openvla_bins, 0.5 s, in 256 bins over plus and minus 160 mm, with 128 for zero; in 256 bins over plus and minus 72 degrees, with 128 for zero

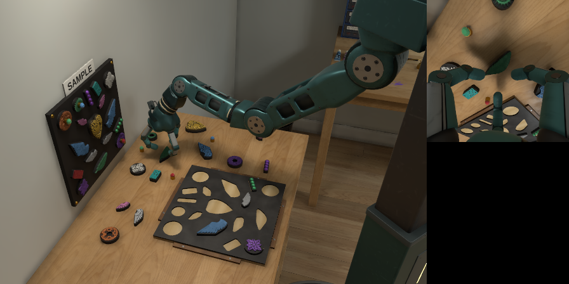R -154 21 1393, -1 80 61, 100 -2 3, 51, tips 0 -34 139, 30 17 139, -29 17 139. Base. Camera 906, 0 -79 -61

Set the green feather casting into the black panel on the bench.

127 131 145 127 146 142 89 128 128 128 128 128 128 128 128 128 128 128 128
